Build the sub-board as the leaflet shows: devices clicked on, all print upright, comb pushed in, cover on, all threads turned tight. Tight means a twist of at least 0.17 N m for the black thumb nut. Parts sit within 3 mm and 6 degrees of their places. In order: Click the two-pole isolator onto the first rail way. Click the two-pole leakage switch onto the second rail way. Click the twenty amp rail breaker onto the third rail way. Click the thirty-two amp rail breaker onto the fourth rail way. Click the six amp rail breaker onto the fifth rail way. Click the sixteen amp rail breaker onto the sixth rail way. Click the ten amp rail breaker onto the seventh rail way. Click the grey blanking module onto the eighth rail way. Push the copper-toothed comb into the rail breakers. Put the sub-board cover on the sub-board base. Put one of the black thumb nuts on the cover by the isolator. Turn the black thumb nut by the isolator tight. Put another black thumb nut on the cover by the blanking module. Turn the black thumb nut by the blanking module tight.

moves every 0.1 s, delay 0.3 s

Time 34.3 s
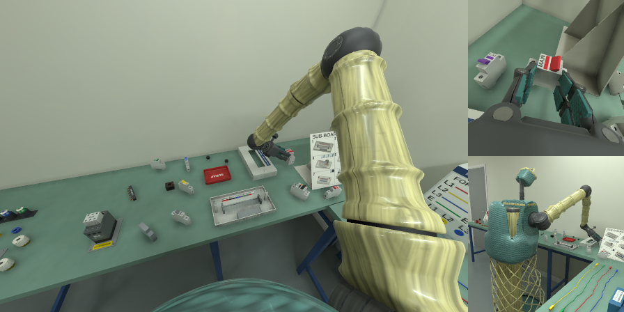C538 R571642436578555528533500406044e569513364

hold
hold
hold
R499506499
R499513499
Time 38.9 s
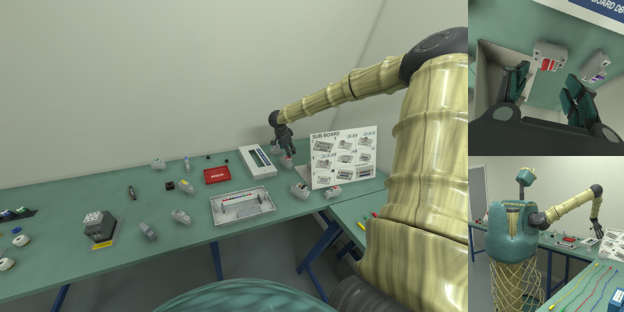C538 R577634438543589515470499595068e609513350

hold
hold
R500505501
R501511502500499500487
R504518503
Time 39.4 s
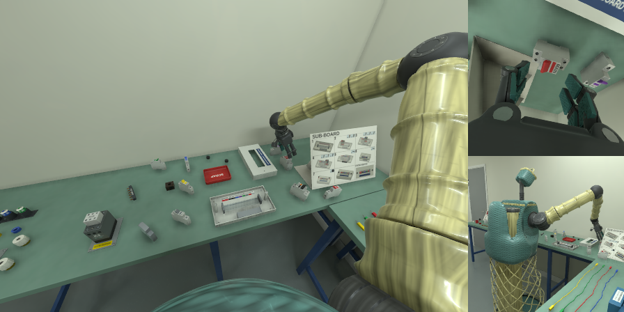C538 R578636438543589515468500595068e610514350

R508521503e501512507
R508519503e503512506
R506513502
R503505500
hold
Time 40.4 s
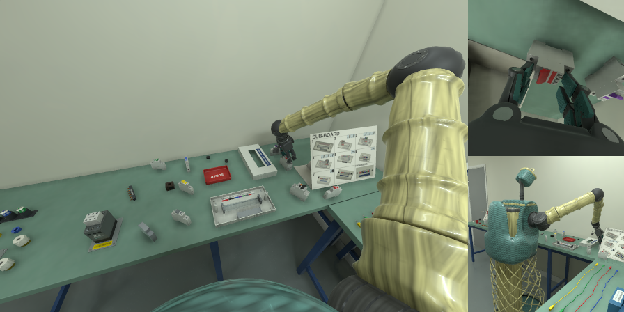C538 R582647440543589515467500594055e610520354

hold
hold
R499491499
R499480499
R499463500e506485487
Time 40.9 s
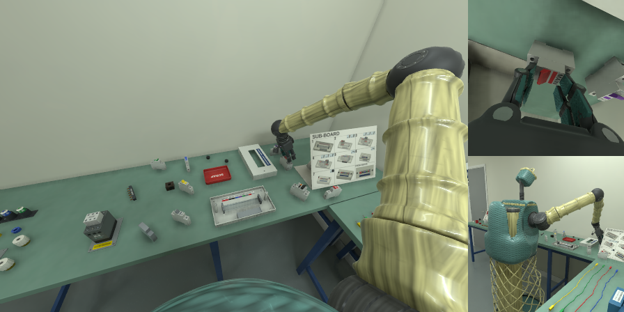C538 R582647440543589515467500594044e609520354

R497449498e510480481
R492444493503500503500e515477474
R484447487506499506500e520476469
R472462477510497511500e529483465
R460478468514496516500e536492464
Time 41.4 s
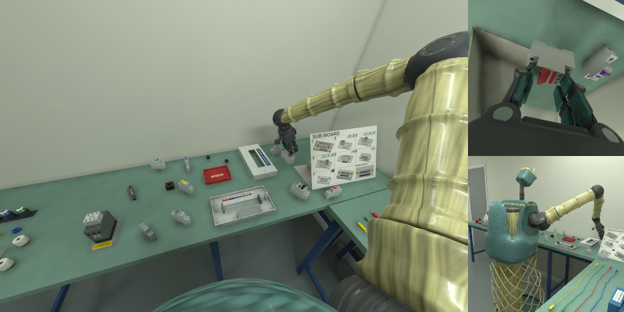C538 R581630440542589516467499594044e612514348

R455489462514496517500e534499468
R453492460512497516500e529503474
R451495460510497514500e521504481
R451496460507497513500e513503488
R450497460504498511500e502499496
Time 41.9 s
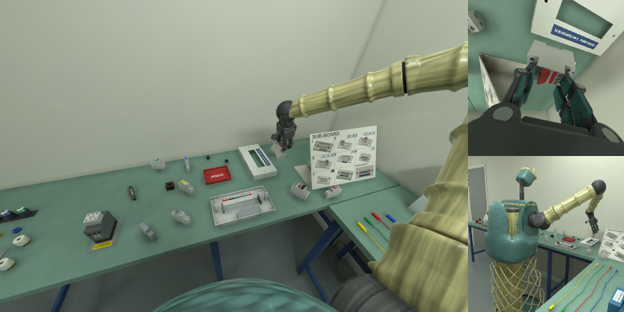C538 R565615426521591535465473590044e628506330

R449498461501499508500e491494504
R447500463499500505500e476487512
R446501466496500502500e463480518
R447503467494501498500e450476523
R449504467492502495500e439475524
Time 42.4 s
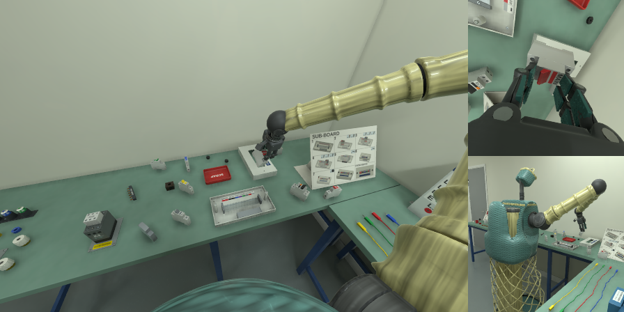C538 R536612403500589546470456584044e631505326

R453505465490503491500e431475522
R458505462489503487500e425477520
R463506458488504483500e420481519
R467507456488505481500e418487517
R471510460488504482500
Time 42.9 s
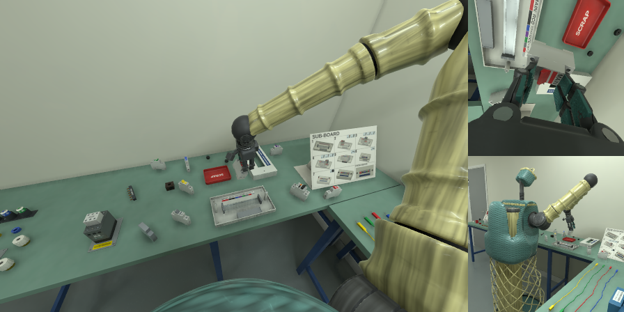C538 R510615384510593534470470591044e603492336

R476512465490504484500
R486515478494503490500
R494516491497501496500
R499511498498500499500
hold
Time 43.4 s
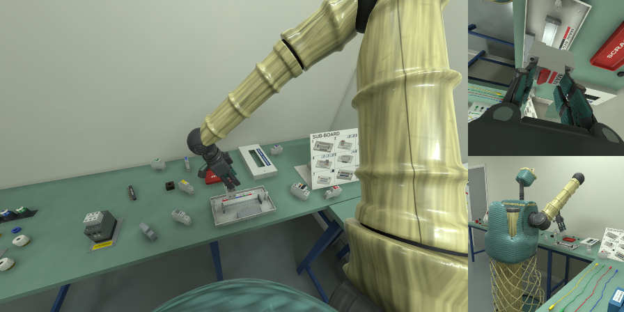C538 R496620363542590515472497596044e562486344

hold
hold
hold
R500500500
hold
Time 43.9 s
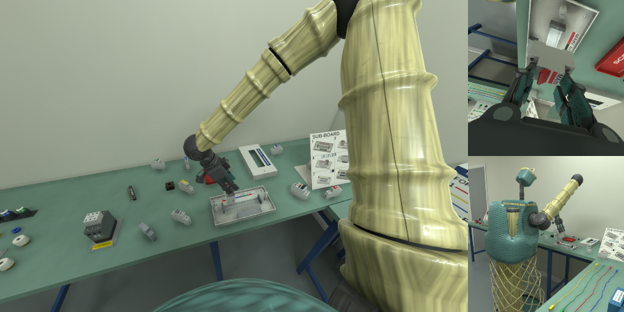C538 R495623362544589513472500596044e556488347

R500500499
hold
hold
hold
R497507499501500500500e495505505
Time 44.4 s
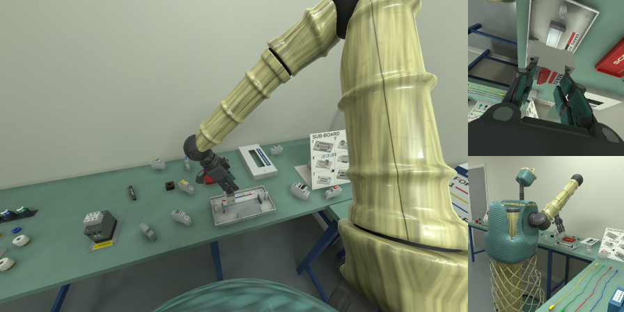C538 R495624362544589513472500596044e556488347

R495515497
R495525498
R496532499e481516514
R498533499e483519515
R500530499e485517513
R501526500e487515511
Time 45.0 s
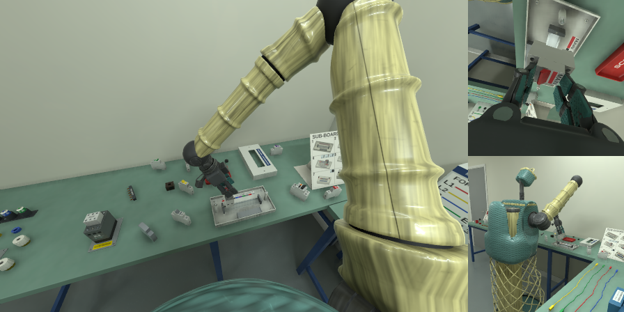C538 R494628361544589513472499596044e551491350

R500522500e489513509
R501518500e493511507
R502515500e495509506
R503515501501499501500e497508506
R503514501e497507504
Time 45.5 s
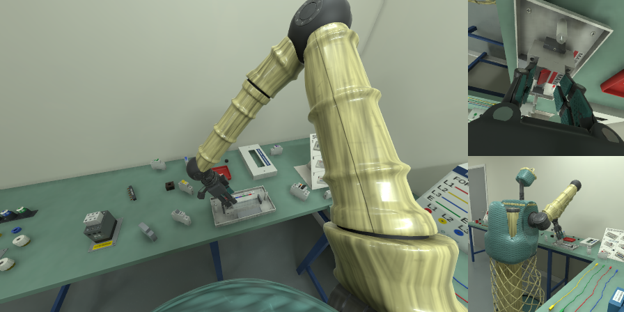C538 R493646361544589513472500596044e543500357

R502508500
R501502500
R500500500
hold
hold
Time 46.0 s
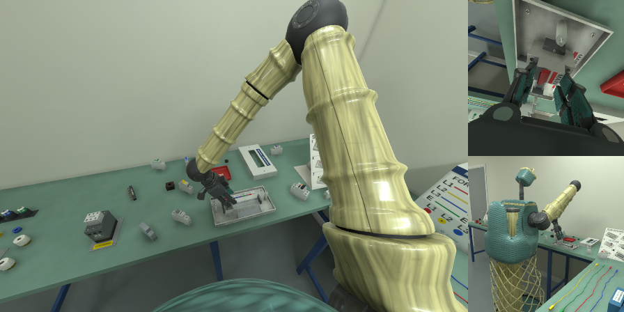C537 R493646361544589514472499596044e542500357

R500499500
R500498500
hold
hold
R500498500500499500516
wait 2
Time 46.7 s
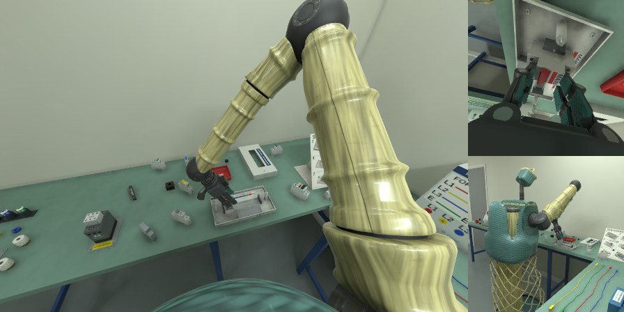C538 R493646361544589514472499596044e542500356

hold
R500496500
R500489500
R501475500500501501500e516486490
R502459502501503501500e525478483
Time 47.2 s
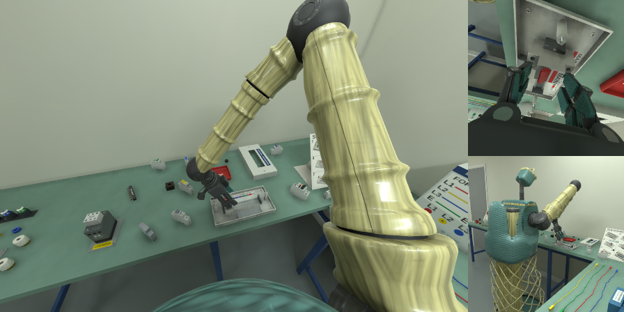C538 R493646361544589514471499596060e542500356

R511456511507512502508e530474478
R525465524515526505500e533475476
R538477533520536508500e534477476
R545487534522540509500e531481478
R549493530523542510500e529484479
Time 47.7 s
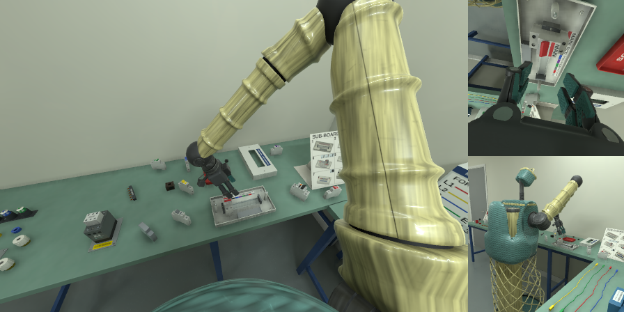C537 R497628365543589515484491598066e552490349

R553495525523543510500e529485478
R556496519523542511500e529486477
R558498514523542511500e530488476
R558500508522542512500e529490476
R558502502521542512500e530491476
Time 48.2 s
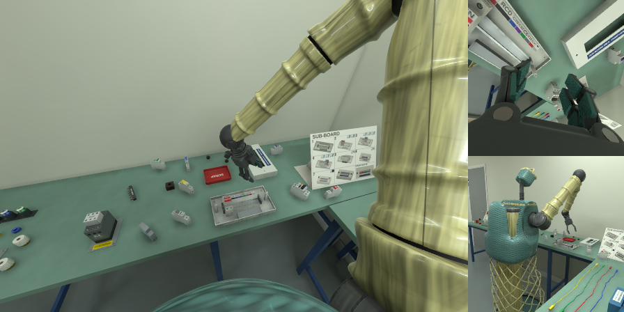C538 R523622381538590520560459569068e571480337

R556503497520541513500e530492477
R554505492520540513500e531495477
R551507487519539513500e532498477
R548508483517538513500e536502477
R543514485515533511500e537509486
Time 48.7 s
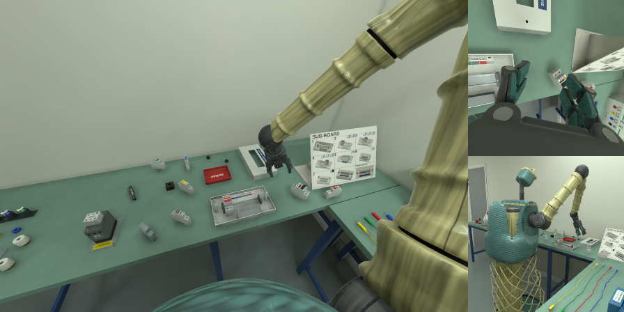C538 R554623384534590527594468489068e589475324

R537524491512525509500e535518500
R527528498507516505500e527521509
R516523503503508502500e514518513
R507514503e505511511
hold
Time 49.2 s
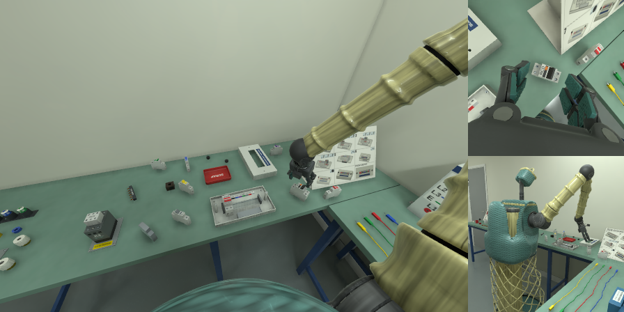C537 R577632378531590532574499432068e609479316

hold
hold
hold
R501505502
R503510505500499500487
